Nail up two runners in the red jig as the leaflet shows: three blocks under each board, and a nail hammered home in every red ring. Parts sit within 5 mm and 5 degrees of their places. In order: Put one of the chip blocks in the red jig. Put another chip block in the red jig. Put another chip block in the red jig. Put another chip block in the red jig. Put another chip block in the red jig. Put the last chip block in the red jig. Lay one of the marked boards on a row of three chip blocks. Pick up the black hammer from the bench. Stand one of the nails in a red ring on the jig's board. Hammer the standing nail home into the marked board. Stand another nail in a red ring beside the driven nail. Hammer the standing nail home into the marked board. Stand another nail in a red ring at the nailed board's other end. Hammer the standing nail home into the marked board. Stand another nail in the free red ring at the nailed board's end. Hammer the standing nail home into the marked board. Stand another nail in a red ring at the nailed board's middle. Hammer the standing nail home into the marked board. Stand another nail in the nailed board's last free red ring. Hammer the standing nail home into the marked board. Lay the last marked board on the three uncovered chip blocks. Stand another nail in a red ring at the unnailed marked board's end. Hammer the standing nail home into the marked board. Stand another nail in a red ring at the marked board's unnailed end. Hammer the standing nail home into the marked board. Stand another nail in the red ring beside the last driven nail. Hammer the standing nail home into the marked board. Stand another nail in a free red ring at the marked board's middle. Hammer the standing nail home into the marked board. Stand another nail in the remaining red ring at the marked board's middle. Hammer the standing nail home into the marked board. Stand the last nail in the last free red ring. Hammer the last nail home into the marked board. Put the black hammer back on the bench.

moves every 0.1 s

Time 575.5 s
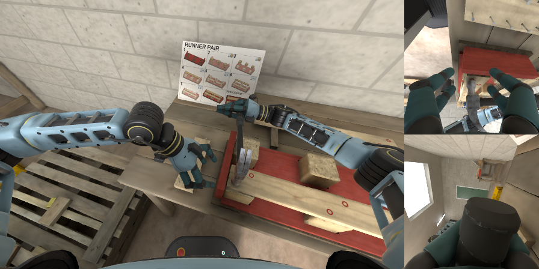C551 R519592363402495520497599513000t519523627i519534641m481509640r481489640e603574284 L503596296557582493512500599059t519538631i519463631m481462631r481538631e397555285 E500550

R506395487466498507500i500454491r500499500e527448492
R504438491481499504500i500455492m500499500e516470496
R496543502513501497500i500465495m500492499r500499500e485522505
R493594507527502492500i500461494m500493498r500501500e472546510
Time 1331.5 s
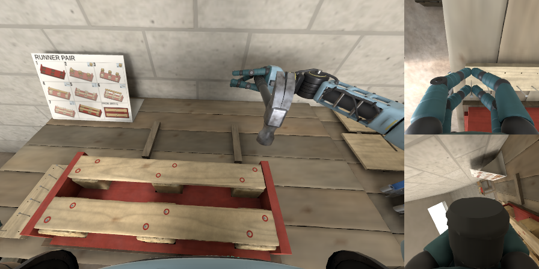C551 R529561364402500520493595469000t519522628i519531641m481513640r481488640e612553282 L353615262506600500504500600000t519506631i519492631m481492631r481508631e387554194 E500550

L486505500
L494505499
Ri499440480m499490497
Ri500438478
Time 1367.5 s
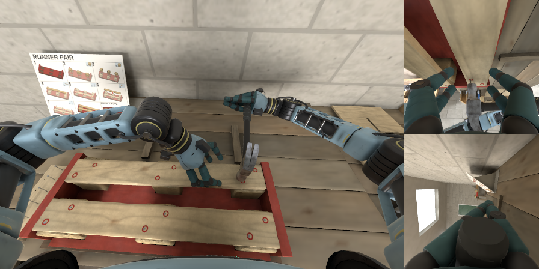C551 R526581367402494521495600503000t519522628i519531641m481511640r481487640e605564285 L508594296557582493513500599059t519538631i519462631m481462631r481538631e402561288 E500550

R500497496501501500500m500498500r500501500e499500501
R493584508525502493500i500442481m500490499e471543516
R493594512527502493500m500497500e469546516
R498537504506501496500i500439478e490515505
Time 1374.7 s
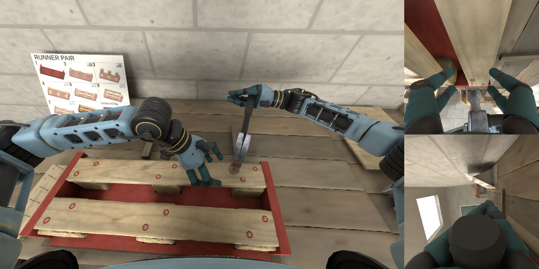C551 R529579367402499520497600492000t519522627i519532641m481517640r481490639e607561285 L508594296557582493513500599059t519538631i519462631m481462631r481538631e402561289 E500550

R511377504462496513500m500486498e502449502 Le500501500
R511389505462496510500e499452504
R498493497494499501500e498498501
R484616488533503491500m500485497e493552502
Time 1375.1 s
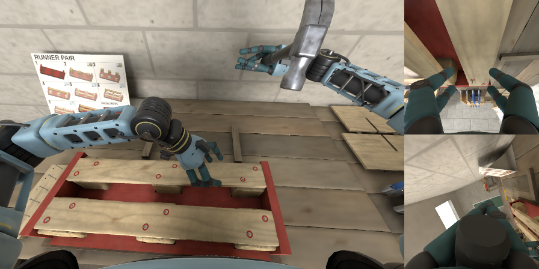C551 R532549368402495518489593466000t519522627i519532641m481508639r481489639e609549285 L508594297557582493513500599059t519538631i519462631m481462631r481538631e402561290 E500550

R477688483559506486500m500493498r500501500e480588503
R483644485547505488500m500505501e480569502
R497513495503502498500m500504501r500501500e500506500
R512385506461497507500i500440480m500505501e518444497
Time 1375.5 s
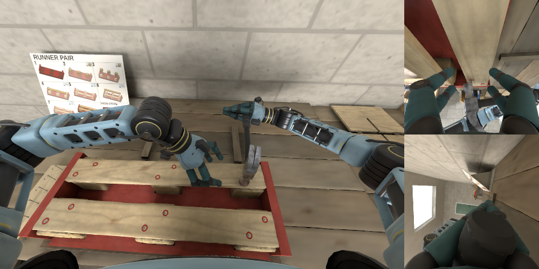C551 R526595364402496519498599511000t519522627i519531641m481507639r481486640e603570285 L507594296557582493513500599059t519538631i519462631m481462631r481538631e401560288 E500550

R521313512440496513500r500503500e516414499 Le500499500
R517355508452497511500i500443482r500502500e506435501 Le501504500
R501484497491500500500t500534462i500461493m500489498r500501500e500494500
R485614488534503490500i500456490m500492498e494551502
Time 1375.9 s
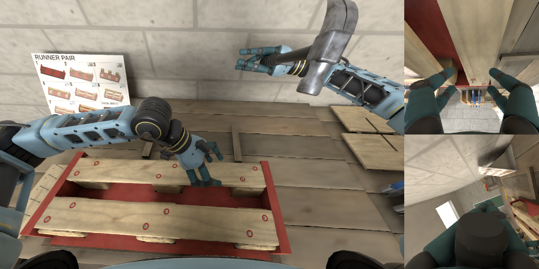C551 R532549368402495518488593464000t519523627i519532641m481512640r481489640e609549286 L508594297557582493513500599059t519538631i519462631m481462631r481538631e402561290 E500550

R476688484560506485500i500452489r500498500e480587503
R482643484548505489500i500449488m500501500r500499500e480567502
R498513494504501499500i500447486r500500499e500506498
R513385506462497507500i500444485r500501500e517443499
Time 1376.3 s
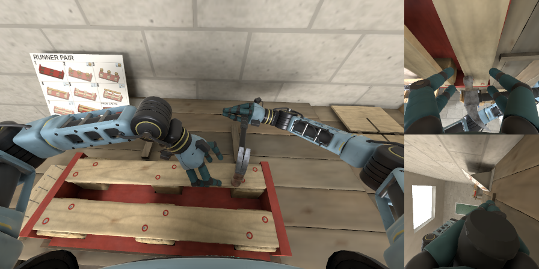C551 R526595364402495520497599512000t519523627i519533641m481511639r481487640e604570284 L508594296557582493513500599059t519538631i519462631m481462631r481538631e402561288 E500550

R522313514440495513500i500442483r500503499e515413500 Le501501500
R517355509451496511500i500445484m500494499e505434502
R501483497491499501500i500460492m500488499r500501500e500494499
R485613488534503491500i500457491m500491499e494550501
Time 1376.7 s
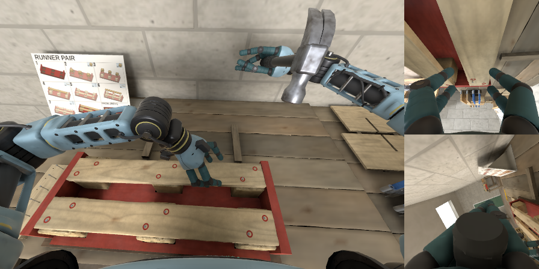C551 R532550368402495518489593464000t519523627i519533641m481512640r481489639e609549285 L508594297557582493513500599059t519538631i519462631m481462631r481538631e402562290 E500550

R476687483560505485500m500496499e479589504
R482642484547505488500i500450489m500500499e480569502
R497513494504502498500i500449489m500501500e501505498
R512385506462498507500i500445486m500502500e519443496
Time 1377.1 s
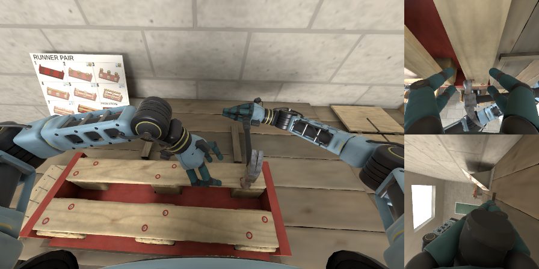C551 R526595363402496519498599511000t519524626i519534641m481510640r481487640e604570284 L507594296557582493513500599059t519538631i519462631m481462631r481538631e401561288 E500550

R522312515440496513500i500444486e516413500 Le500501500
R517354510451497511500i500444485m500497500e506434501
R500483498491500501500i500440481m500492499e501491500 Le500502500
R485613487534503491500i500438480m500493499e494550502
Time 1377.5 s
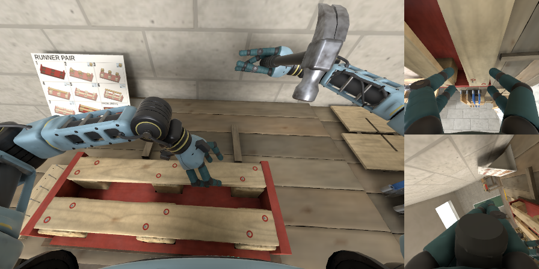C551 R532550368402495518489593464000t519523627i519533641m481515641r481489640e609549285 L508594297557582493513500599059t519538631i519462631m481462631r481538631e402562290 E500550

R477688483560506485500i500438479m500493499e480589503
R482643484548505488500i500437478m500496499r500502499e480570502
R497513494504501498500r500500499e500506499
R513384506462497508500r500499500e517444499
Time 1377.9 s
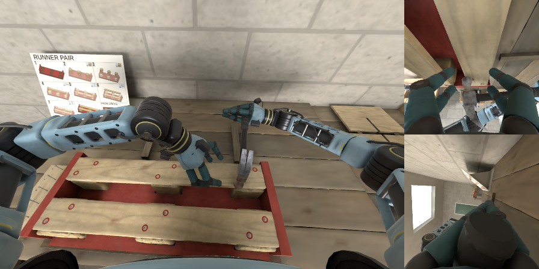C551 R526595363402496520498599512000t519522627i519532641m481510640r481488640e604570284 L508594296557582493513500599059t519538631i519462631m481462631r481538631e402562288 E500550

R523312514440495514500r500502500e515413500 Le500499500
R518355509452496511500i500449486m500498500e506435500
R501483497491499500500i500464494r500501500e500491501 Le499500500
R484613487534503491500e494551501
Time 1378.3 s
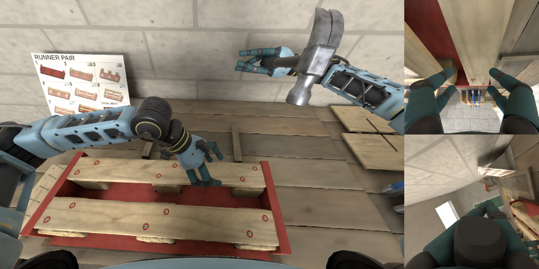C551 R532548368402495518488592463000t519522627i519532641m481515640r481489640e609549285 L508594297557582493513500599059t519538631i519462631m481462631r481538631e402562290 E500550

R477687483560505486500i500457492m500494499e479588504
R482643485548505489500i500452490m500497499r500499500e479570502
R497513495504502498500i500450489r500500499e500507499
R512384507462497507500i500447487r500501500e517443499
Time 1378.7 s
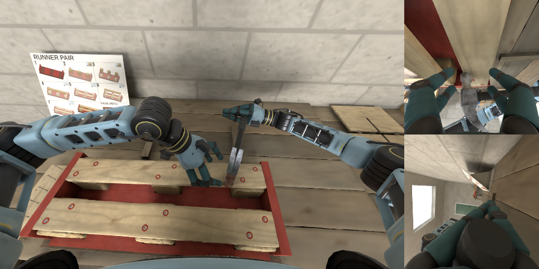C551 R526595363402495520498599512000t519524626i519535641m481510639r481486640e604570284 L508594296557582493513500599059t519538631i519462631m481462631r481538631e402562288 E500550

R522312513440495513500i500445486r500503500e516412500 Le501501500
R518354508451495511500m500493499r500501500e506434500
R501482497491499501500i500456491e500495499
R485613488534503491500i500455491m500489498e493551503
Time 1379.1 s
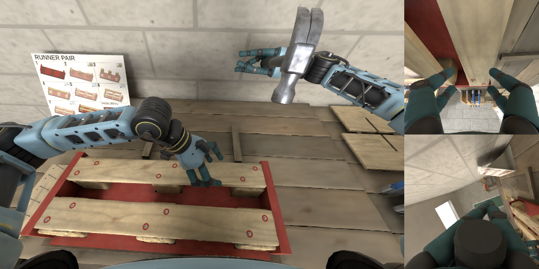C551 R531550368402495518489593465000t519523627i519533641m481512640r481489640e609549285 L508594297557582493513499599059t519538631i519462631m481462631r481538631e402562290 E500550

R477687483560505486500i500451489m500496500e479588504
R483642484547504489500i500449489m500501500e479569502
R497513494504502499500i500447488e500507499
R508424504473500504500i500442484e515461498
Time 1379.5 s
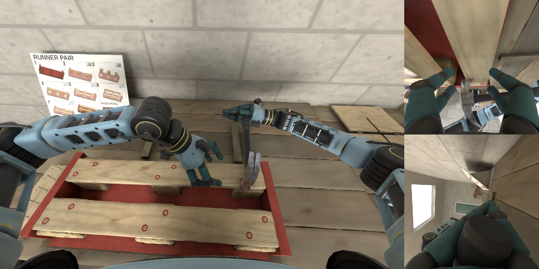C551 R526595363402496519498599512000t519524626i519535641m481510640r481488640e604570284 L507594296557582493513500599059t519538631i519462631m481462631r481538631e401562288 E500550

R510433507473500502500i500440482m500501500e511462502
R507484506484500498500i500438480m500499500e499486506
R502511504i500438479e495499507
Ri500438479m500496499e497501504
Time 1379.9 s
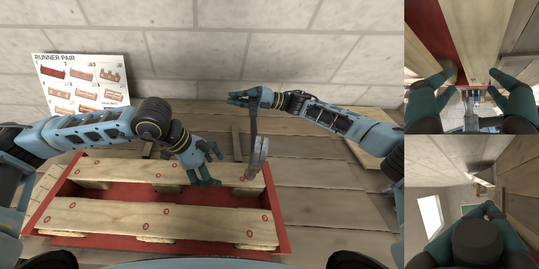C551 R529581366402499520497600490000t519523627i519532641m481519641r481489640e607562286 L508594297557582493513500599059t519538631i519462631m481462631r481538631e402562290 E500550

Ri500438478m500491499
Rm500491499
Ri500439480m500489498
Ri500438478
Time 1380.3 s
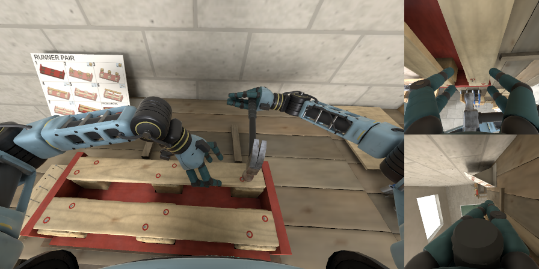C551 R529582366402499520497600492000t519523627i519532641m481519641r481489640e607562285 L508594296557582493513500599059t519538631i519462631m481462631r481538631e402562289 E500550

R499497500i500439480m500487497
R499483502495500502500i500438478m500485497
R499461504492500504500i500439480m500485496e500486503
R506406510473499509500i500438478m500484496e501460505
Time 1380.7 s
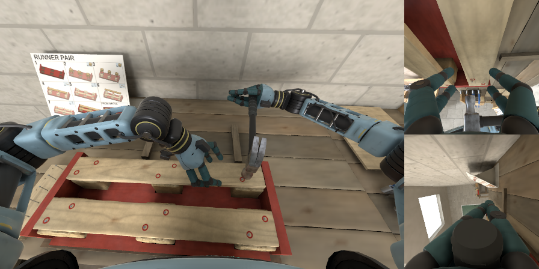C551 R529577367402497520495600492000t519523627i519532641m481512640r481489640e607561285 L508594296557582493513500599059t519538631i519462631m481462631r481538631e402562289 E500550

R513364513455497511500m500488497e497438506
R506433505475499505500e500469503
R491557491513502494500i500439480m500489497e498524501
R479664483548505487500i500438478m500492498e489576501
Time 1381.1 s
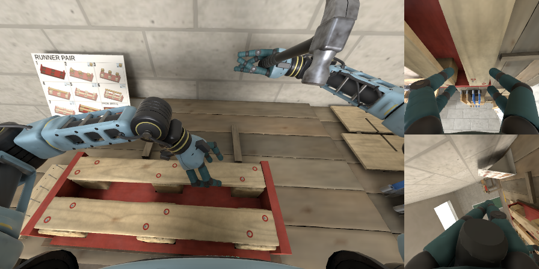C551 R531555370402495519490595471000t519523627i519532641m481502637r481488640e608551287 L508594297557582493513499599059t519538631i519462631m481462631r481538631e402562290 E500550

R477688481560506485500i500439480m500502501e474593502
R490583489527504493500m500505501e489542501
R506445501480499503500i500438478m500504501e511472497
R519339511448495510500m500506502r500504499e520419501
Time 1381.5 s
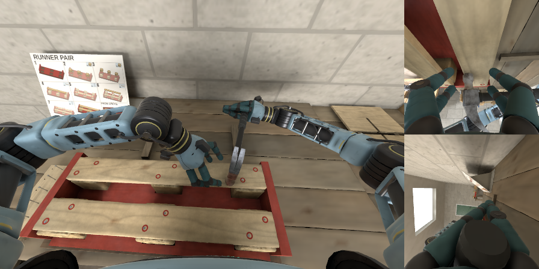C551 R526590366402495522497600506000t519523627i519532641m481506638r481487640e605567285 L508594296557582493513500599059t519538631i519462631m481462631r481538631e402562288 E500550

R522314513439494513500i500439480m500502501r500503499e508413503
R510414504469497507500i500462493m500495500e503460501
R492552492513501495500i500459492m500494499r500501500e498523500
R479663484550505487500i500454490m500494499e489577501
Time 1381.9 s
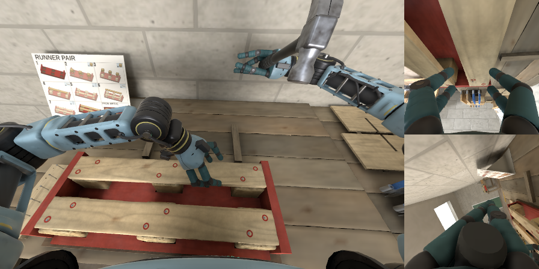C551 R531556370402496519490595470000t519524627i519534641m481514640r481489639e608551287 L508594297557582493513499599059t519538631i519462631m481462631r481538631e402562290 E500550

R478686481561506485500i500449488r500502500e474592503
R490582488528504493500i500447487m500498500r500501500e489541501
R505443502481500503500i500445485e510470500
R518338512448496511500i500442484e520421500 Le500502500
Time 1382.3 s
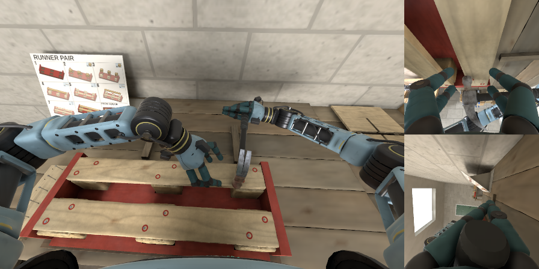C551 R526590366402496521497600505000t519524627i519534641m481511640r481489640e604567285 L508594296557582493513500599059t519538631i519462631m481462631r481538631e402562288 E500550

R523314513439495514500m500501500e510414501
R510413503469497507500i500461493m500493499e503460502
R493551491514501495500i500460493m500491499e498523500
R479662484551504487500i500455491m500493499e487576503
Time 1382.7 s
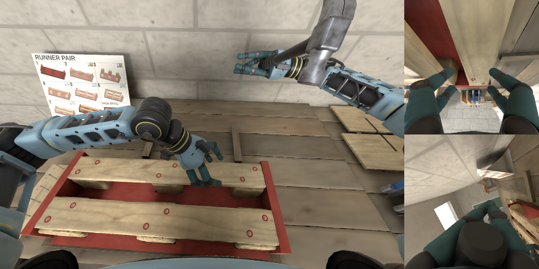C551 R531556370402496519490595469000t519524626i519535641m481515641r481489640e608552286 L508594297557582493513499599059t519538631i519462631m481462631r481538631e402562290 E500550

R477686482561506485500i500450490m500496499e473592504
R489582489528504493500i500448488m500499500e489541501
R505443501481500503500i500445486m500496499e512471497
R519338511448495511500i500442485r500503500e521418500
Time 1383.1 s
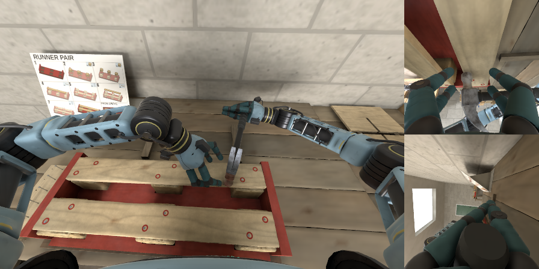C551 R526590366402496522497600505000t519524626i519534641m481512640r481488640e605567285 L508594296557582493513500599059t519538631i519462631m481462631r481538631e402562288 E500550

R523313513440494514500m500499500r500502500e509412502
R510412504469497507500i500455491m500491499e503461502
R493550491514501495500i500450488m500492499e498523501
R480661484550505487500i500447486m500491499r500500499e489576501
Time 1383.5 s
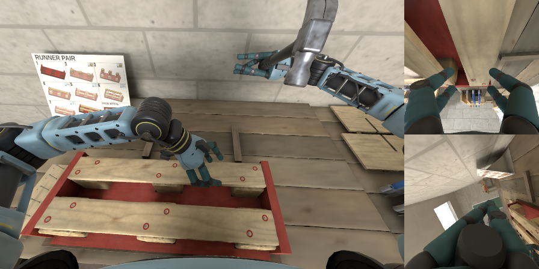C551 R531557369402496519490595469000t519524627i519534641m481515640r481488640e608552286 L508594297557582493513499599059t519538631i519462631m481462631r481538631e402562290 E500550

R478685481561505485500i500444485m500495499r500499500e474592502
R489582489528503493500i500442483r500501500e488542500
R504444501481500503500i500440481e511472498
R518337512449497511500i500440482m500501500e522419499
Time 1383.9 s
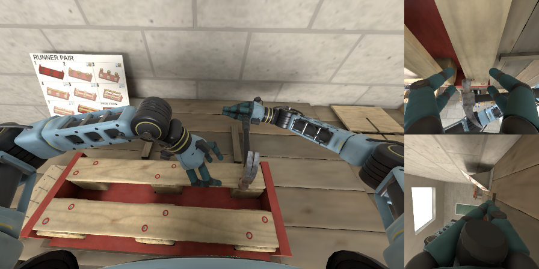C551 R525596365402496520498599511000t519523627i519533641m481511640r481485640e604568285 L507594296557582493513500599059t519538631i519462631m481462631r481538631e402562288 E500550

R523313515439496514500i500439481r500504499e510412502
R509414505469498507500i500454489m500492499r500501500e503459501 Le500501500
R492551491513501495500i500451488m500491499e498523501
R480660483550504487500i500448486m500493499e488576502
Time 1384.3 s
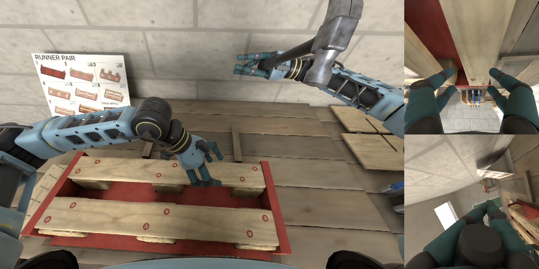C551 R531557369402496520490595469000t519524627i519534641m481514640r481488640e608552286 L508594297557582493513500599059t519538631i519462631m481462631r481538631e402562290 E500550

R478685480561505485500i500447487m500497499r500499500e473593503
R489581489528504493500i500442483m500499500r500501500e489541500
R505444501481500503500i500442484m500494499e511470499
R518338511449496510500i500438480m500497499r500505499e522419499
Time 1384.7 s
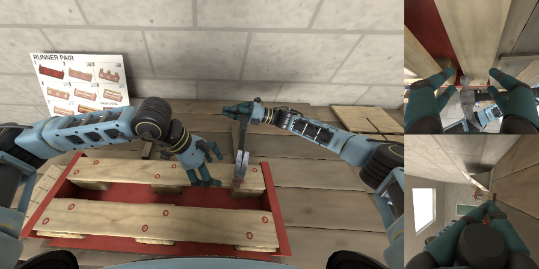C551 R526591365402496521497600505000t519524627i519533641m481512640r481486640e605568285 L508594296557582493513500599059t519538631i519462631m481462631r481538631e402562288 E500550

R523313513440495513500i500437479m500501500r500503499e510413502
R510412504469497507500i500457491m500488498r500501500e503459501
R493550492514502496500i500454489m500490498r500502499e498522501
R479661484550505488500i500451488m500491499e488576502
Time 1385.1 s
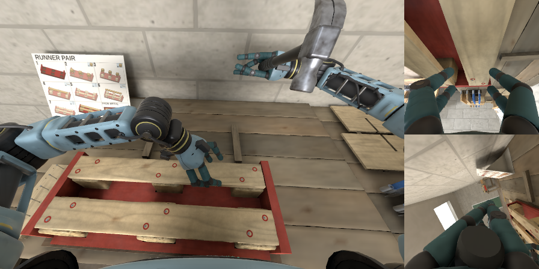C551 R531557369402496519490595469000t519524627i519534641m481512640r481488640e608551286 L508594297557582493513499599059t519538631i519462631m481462631r481538631e402562290 E500550

R477684481561506485500i500447487m500498500r500501500e474592503
R489580488528503493500r500501500e489540500
R504453500484500502500i500442484e510477498
R511417507470499503500i500440482m500501500e517455498
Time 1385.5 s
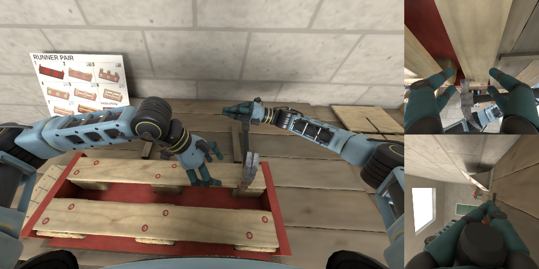C551 R526592365402496521497600506000t519524626i519534641m481510640r481487640e605568285 L508594296557582493513500599059t519538631i519462631m481462631r481538631e402562289 E500550

R509459506479500500500e505473504
R504502504i500438479m500496499e496494506
R501510502496500498500i500437478m500497499e496500505
R500502500i500439480m500494499e498501503
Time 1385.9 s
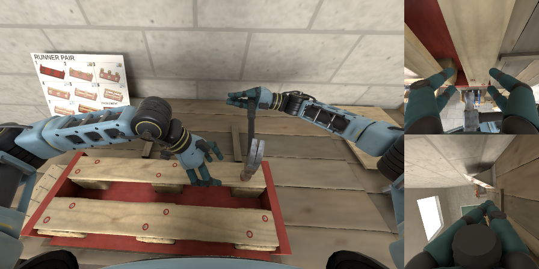C551 R529583368402499521497600491000t519523627i519532641m481521641r481489640e606562286 L508594297557582493513500599059t519538631i519462631m481462631r481538631e402562289 E500550

Ri500438478m500491499e499499502
Ri500439480m500486497
Ri500438478m500484497
R500496499i500439480m500484497
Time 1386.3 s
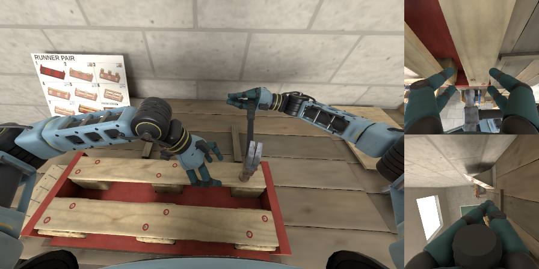C551 R529583367402499521498600492000t519523627i519532641m481514640r481489640e606562286 L508594296557582493513500599059t519538631i519462631m481462631r481538631e402562289 E500550

R500484502495500502500i500438478m500486497
R501462505492499504500i500439480m500488497
R508407511473498509500i500438478m500489498e500461506
R514365514455496511500i500439480e495439509
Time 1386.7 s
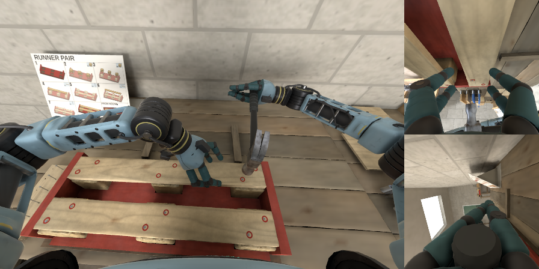C551 R530571369402496520493599486000t519522627i519532641m481512640r481490640e606558286 L508594296557582493513500599059t519538631i519462631m481462631r481538631e402562289 E500550

R506433505474498505500i500438478m500490498e499468504
R491556490513501495500i500439480m500487497e497525501
R479663482548505487500i500438478e489578500
R478688481560506485500i500439480m500503501e473592502
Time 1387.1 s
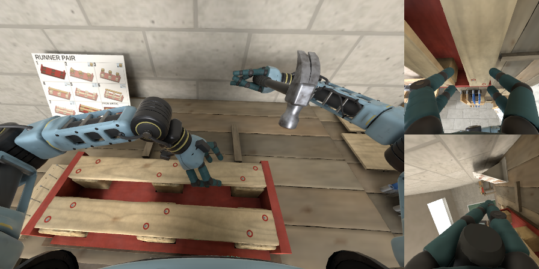C551 R529573370402496519493599487000t519523627i519532641m481503638r481488640e605559288 L508594297557582493513500599059t519538631i519462631m481462631r481538631e402562290 E500550

R489584489527504493500i500438478m500507502e489542499
R505445501480499503500i500443483e511471499
R518340511448496510500i500439479r500504499e522419500
R523314514439495513500i500439480m500501500r500503499e509410503
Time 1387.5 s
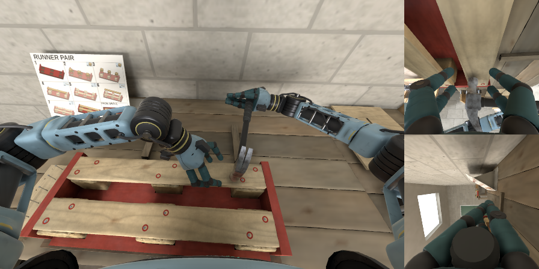C551 R529576369402496520494599491000t519522628i519531641m481522641r481489640e606560286 L508594296557582493513500599059t519538631i519462631m481462631r481538631e402562289 E500550

R510414504468498507500i500462493m500490499r500501500e502459502 Le500500500
R492551491513501496500m500489498e498524500
R479661483550504487500i500456491m500491498e488577502
R478685480561505485500i500451490m500497499e472592503
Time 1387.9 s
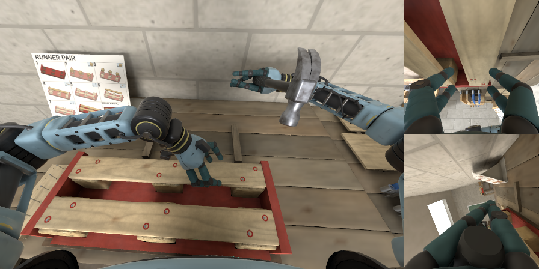C551 R529573370402496519494599486000t519524626i519535641m481510639r481488640e605559288 L508594297557582493513500599059t519538631i519462631m481462631r481538631e402562289 E500550

R490582488528504493500i500448488e489543500
R504444501481500503500i500446487m500499500e512472497
R517339511449497510500i500443485e522421499 Le499501500
R522313514440496513500i500441484e510412503
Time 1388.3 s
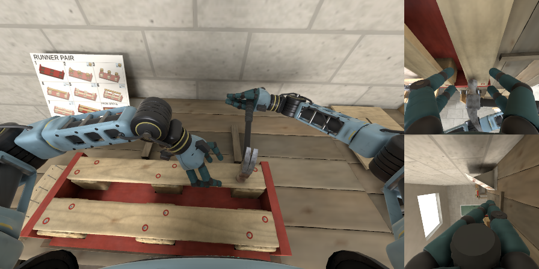C551 R529576369402496520494599491000t519523627i519533641m481520641r481489640e606560286 L508594296557582493513500599059t519538631i519462631m481462631r481538631e402562289 E500550

R509413504469498507500i500458492m500493499e504459501
R493551492514501496500i500453490m500494499e497524501
R480662483550504487500i500450488m500495499e488576502
R478686480561506485500i500447487m500496499r500499500e473592503
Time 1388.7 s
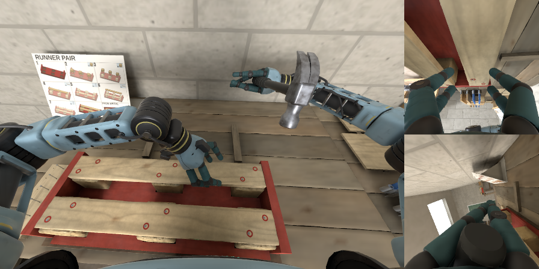C551 R529574370402496519493599486000t519524626i519534641m481513640r481489640e605559288 L508594297557582493513500599059t519538631i519462631m481462631r481538631e402562290 E500550

R489581488528504493500i500444485r500501500e490541498
R505443501482500503500i500442484m500497500e511472499
R518338512449496510500i500440482e521421500 Le500501500
R522313514440495513500i500438480r500504499e509411504
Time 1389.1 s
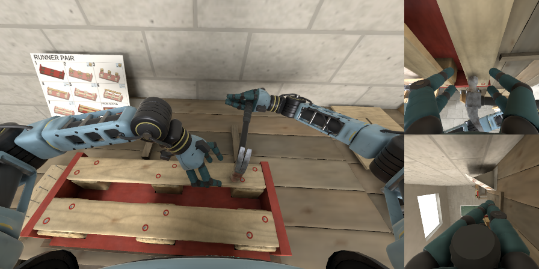C551 R529577369402496521494599491000t519522627i519532641m481521641r481488640e606561286 L508594296557582493513500599059t519538631i519462631m481462631r481538631e402562289 E500550

R509413504469497507500i500460492m500492499r500501500e503460502
R493550492514501496500i500457491m500491499e498523499
R480661483551504488500m500491498e488577500
R478684480561505485500i500449489m500496499r500502499e473591503
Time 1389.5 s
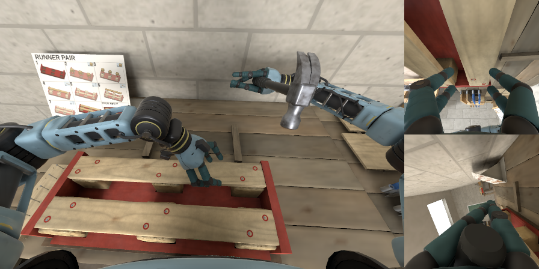C551 R529574370402496519494599486000t519524626i519535641m481511640r481488640e606559287 L508594297557582493513500599059t519538631i519462631m481462631r481538631e402562290 E500550

R489581488528504493500r500501500e489540500
R504443501481500503500i500444486e512470498
R518338512449497511500r500505499e523419499
R522313514440496514500i500440483e510414502 Le499497500
